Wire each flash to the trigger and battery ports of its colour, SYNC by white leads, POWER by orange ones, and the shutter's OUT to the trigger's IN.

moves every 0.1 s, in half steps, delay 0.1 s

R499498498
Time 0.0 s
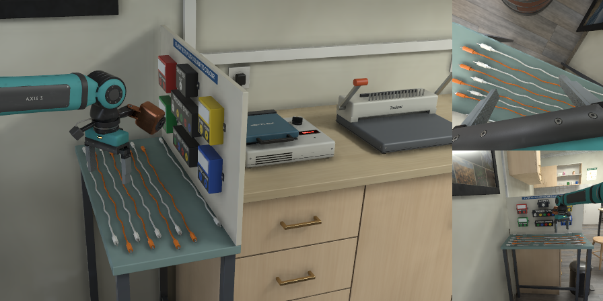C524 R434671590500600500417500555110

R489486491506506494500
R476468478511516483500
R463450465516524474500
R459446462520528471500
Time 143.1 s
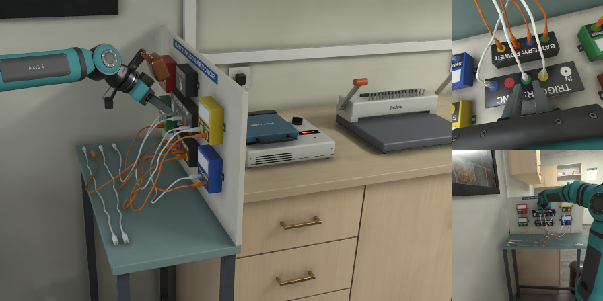C524 R465639639570564532458500591020

R455490522500454500500
R456500532500454500500
R452508537502456501500
R451516547502456501500
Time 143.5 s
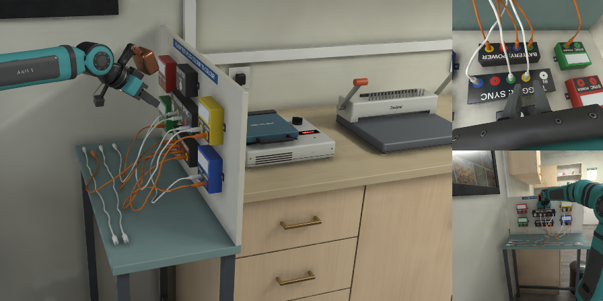C524 R456638644558564550434501575020

R449524554501454501500
R449532560500454500500
R448538564500454500500
R448544566500454500500
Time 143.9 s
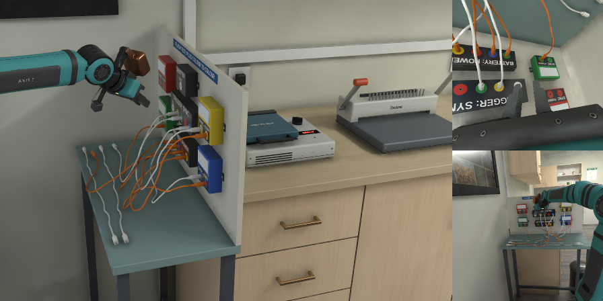C524 R448642653543564563417500556020

R447550569501454502500
R450556572501454502500
R452560575501454502500
R450564574501454502500
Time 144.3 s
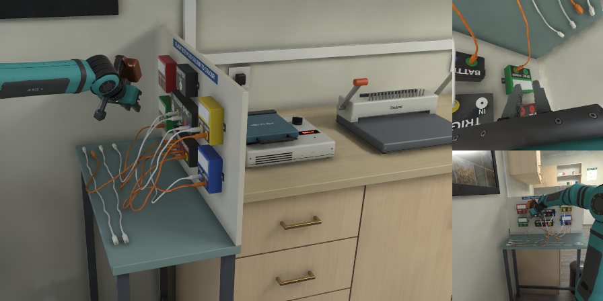C524 R439651666523564573404500529020

R451568573500454500500
R454572570500454500500
R455574568500454502500
R458578562500456502500
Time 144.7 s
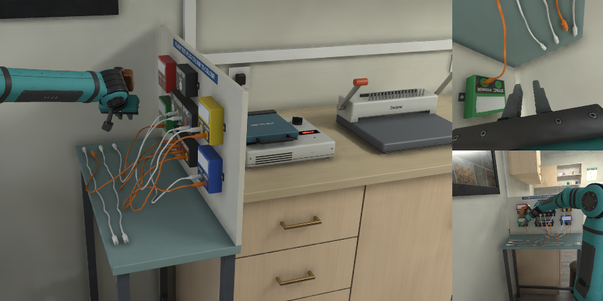C524 R429665681498564576400501497020

R462578557500456502500
R468584556500462502500
R474582554500470502500
R484556535500482500500
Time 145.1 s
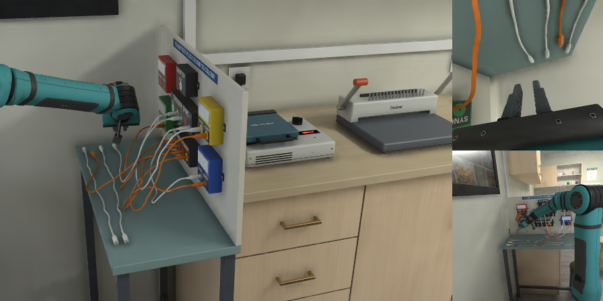C524 R423678691479564574404500473020

R491524514
hold
hold
hold
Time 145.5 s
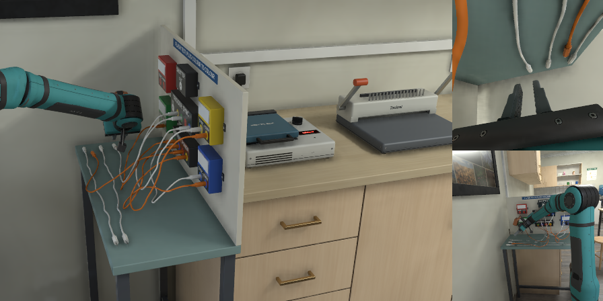C524 R421686696474564572406500465020

hold
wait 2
R489516519500496500500
R477534538500492500500
R472548547500490500500
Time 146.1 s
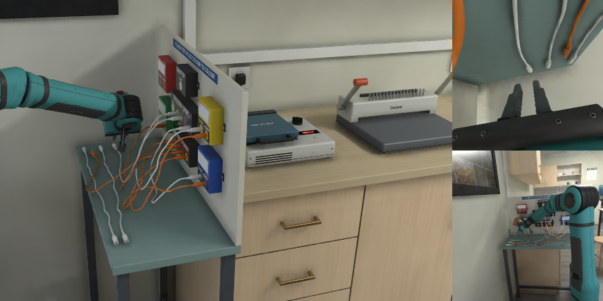C524 R420688698473564571407500464020

R474546539502492501500
R482540523
R492534509500498500500
R497520501
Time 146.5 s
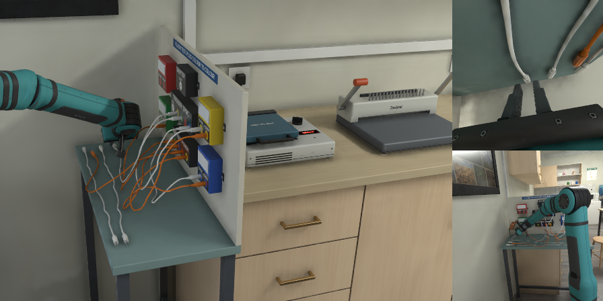C524 R416697705469564570408500460020

hold
hold
hold
R499500497500500500479
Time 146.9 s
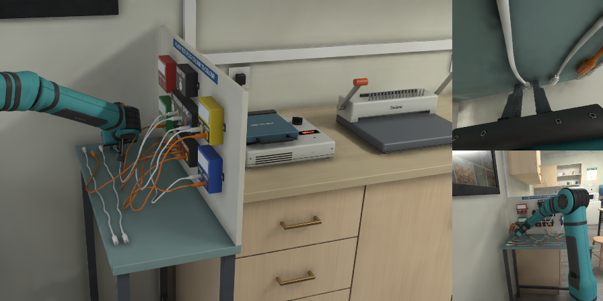C524 R416699705469564570408500460020

hold
hold
hold
R502486495
R506462487
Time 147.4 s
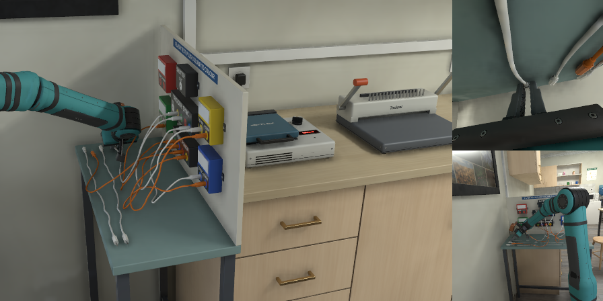C524 R416699705469564570409500460010

R514440469
R522430446
R522444446
R513468466
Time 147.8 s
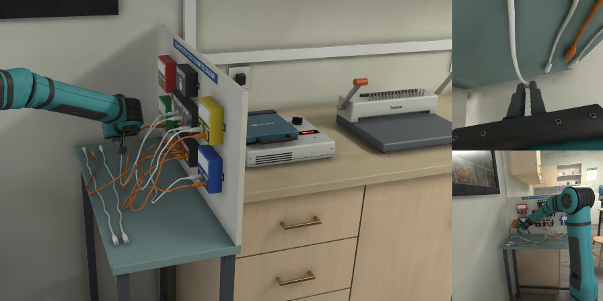C524 R419687697469564570408500460010

hold
hold
hold
hold
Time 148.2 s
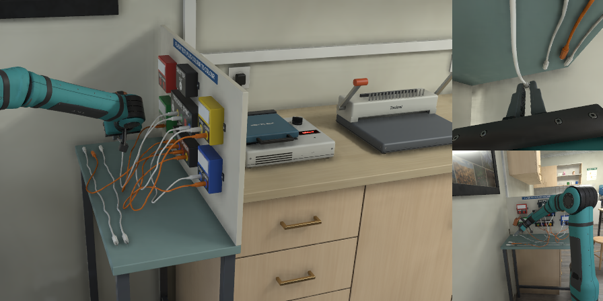C524 R420686696469564570408500460010

R495474507500514500500
R492452514500530500500
R490438513502540501500
R495442509501542498500
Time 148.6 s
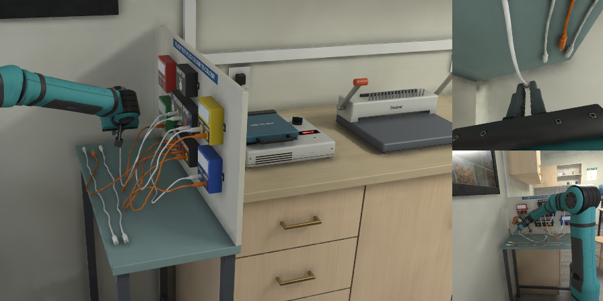C524 R419680698480564574403500474010

R501452504500542500500
R506458501500542500500
R508466497502542500500
R510468493500542498500
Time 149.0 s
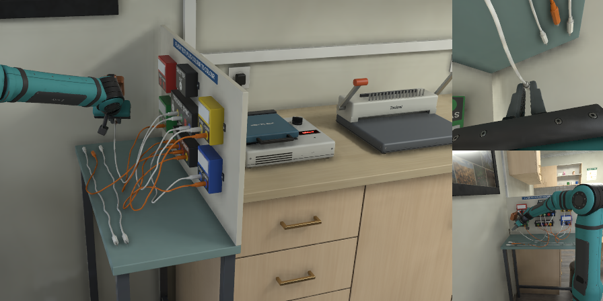C524 R420672699500565576400499501010

R512472490500542498500
R515474489500542498500
R514480488500542500500
R516482488500542500500
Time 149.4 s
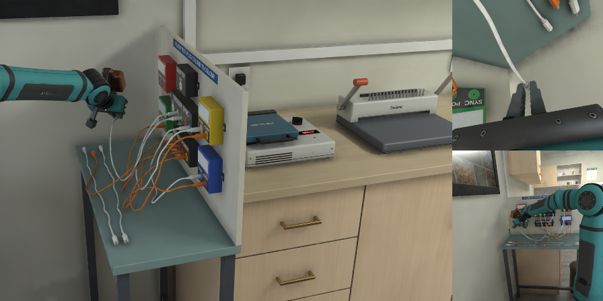C524 R423668697521565573404500528010

R515482487502542499500
R517484487502542499500
R518488486500542500500
R518490488500542500500
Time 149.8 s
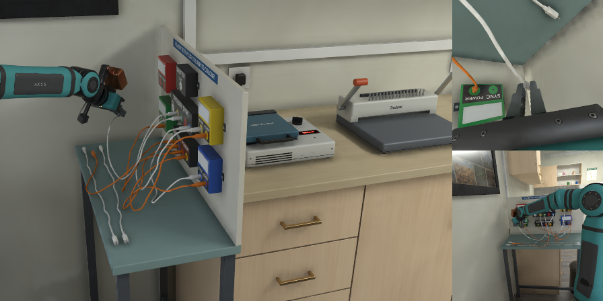C524 R426665695540565565415499553010

R518492487500542500500
R518494487500542500500
R518494488499542498500
R519496488499542499500
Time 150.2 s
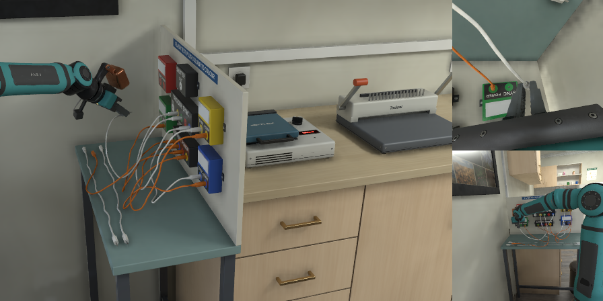C524 R429665693556565552432500574010

R517498491501542499500
R518504491500542500500
R522512496500542500500
R533520499500540500500
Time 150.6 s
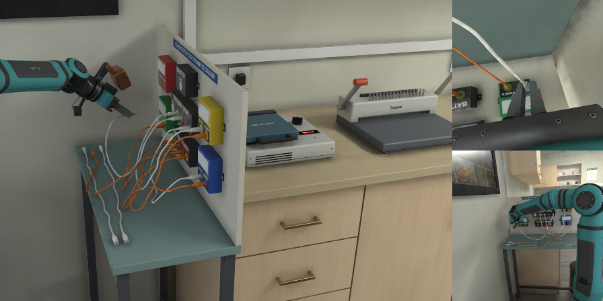C524 R433665692568565535455500589010

R549532509500526500500
R560534517
R546524513
R521508506501500498500
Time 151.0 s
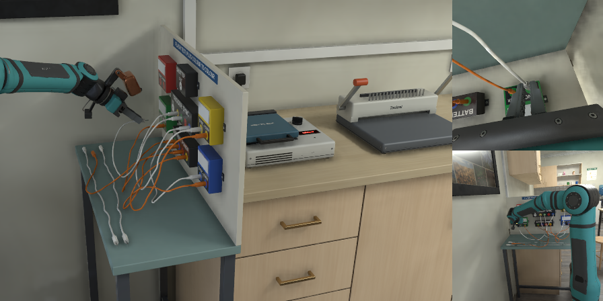C524 R443672694571565526465500594010

hold
hold
hold
R520498503
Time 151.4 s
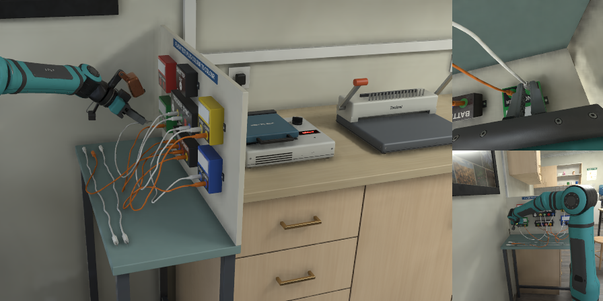C524 R443672695572564527465500594010

R540498508
R541500509
R527500508
R516496504
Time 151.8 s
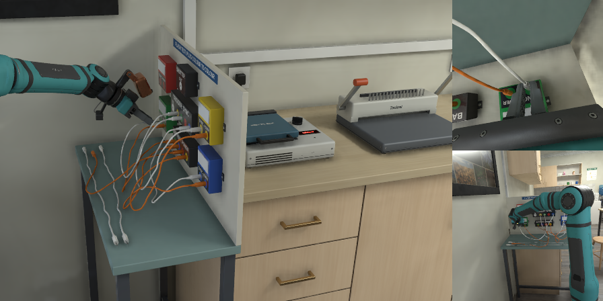C524 R449672696572565527465500594010

R516496504
R523496506
R531496509
R525498507
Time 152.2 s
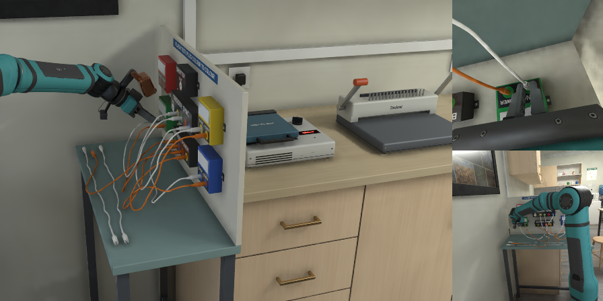C524 R452672698571565526466500594010

R518498504501500498500
R504498501
R494498498
hold
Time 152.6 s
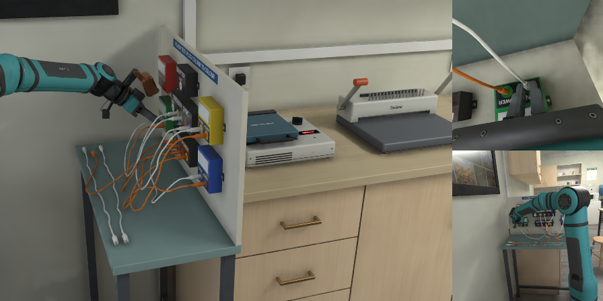C524 R453672698572565526466500594010

R495496496
hold
hold
R499496497500500500511
hold
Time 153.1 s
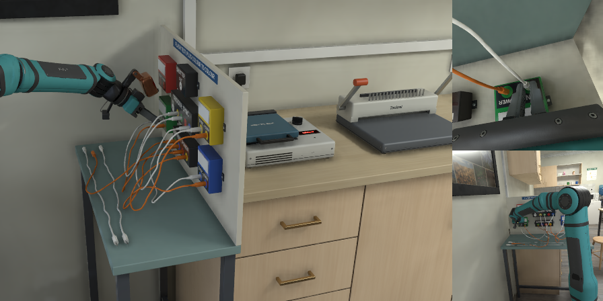C524 R453672698572564526465500594014

hold
R497494497
R476472489
R454450481500496500500
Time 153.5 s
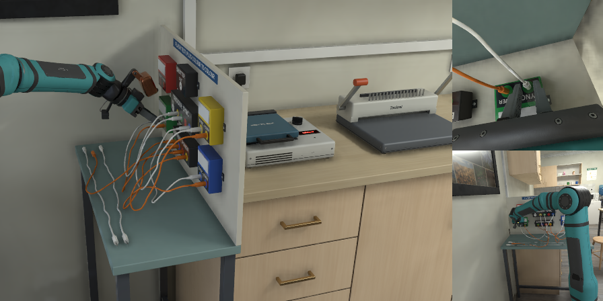C524 R452671697572564526465500594021

R445446475500482500500
R452460475500468500500
R461478479500460500500
R465488481502458501500
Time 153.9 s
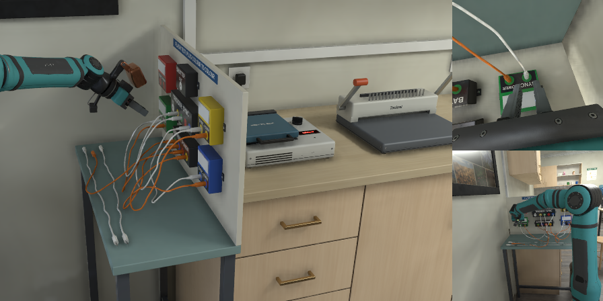C524 R442663693567564538450501587021

R468492479502458501500
R468496476502458501500
R464500475500458500500
R462502474500458500500
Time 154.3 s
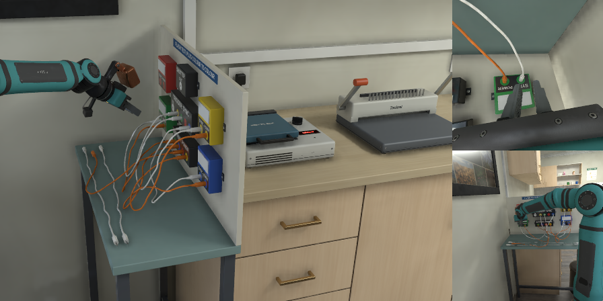C524 R436662689554564555429500570021

R459504473500458500500
R458506473500458500500
R457510472500458500500
R457514473500456500500
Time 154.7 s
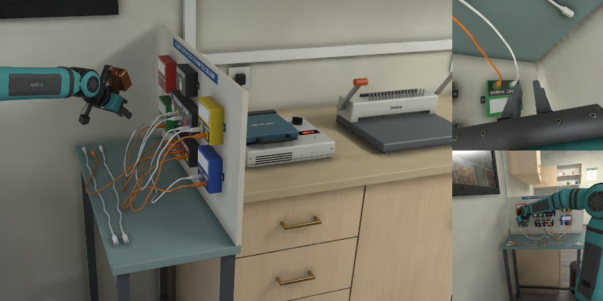C524 R428664684537564567412500548021

R456516474501456502500
R458516475501458502500
R457518478500458500500
R458520479500456500500
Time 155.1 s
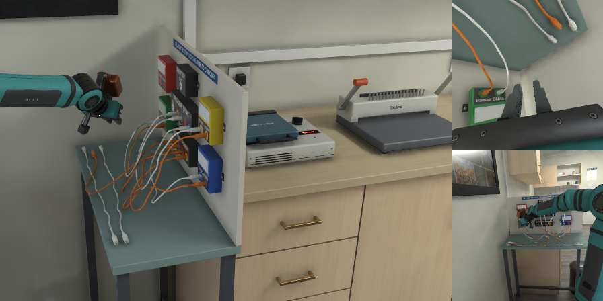C524 R421668680517564575403500522021

R459524481500456500500
R461526484500458500500
R463528487500458500500
R466530489500458502500
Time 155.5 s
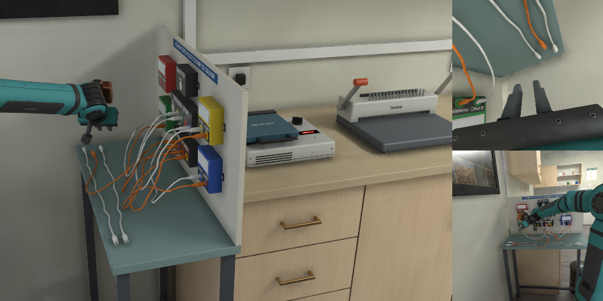C524 R413673677496564577400500495021

R468532494500456502500
R472536501500458500500
R471548513500462500500
R472556519500470500500
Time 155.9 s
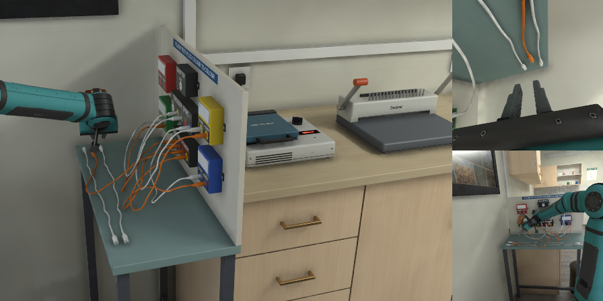C524 R408680677476564573405500468021

R482544517499482502500
hold
R496502498500498500500
hold
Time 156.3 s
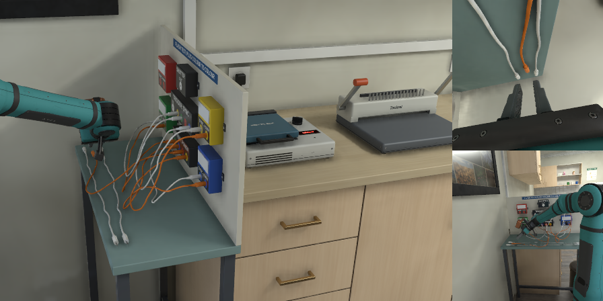C524 R405686679470564571408500461021

R499498497
R499500502500500500497
R492516518
R483534539
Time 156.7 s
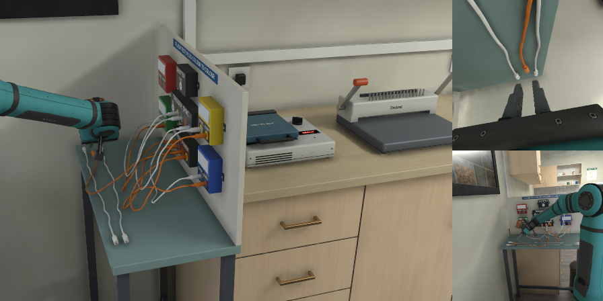C524 R405687680470564571408500461018

R480548546
R480548541
R488540523
R494532508
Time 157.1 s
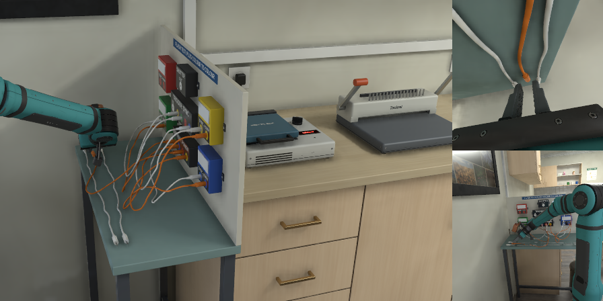C524 R402696688470564570408500461018

R498518499
hold
hold
hold
R500500500500498500482
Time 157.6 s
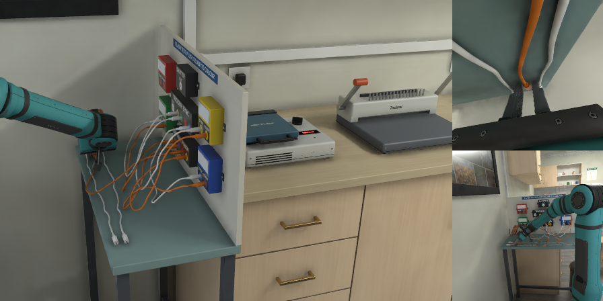C524 R402699688470564571408500461018

hold
hold
R498500499
R501486494
R504462486
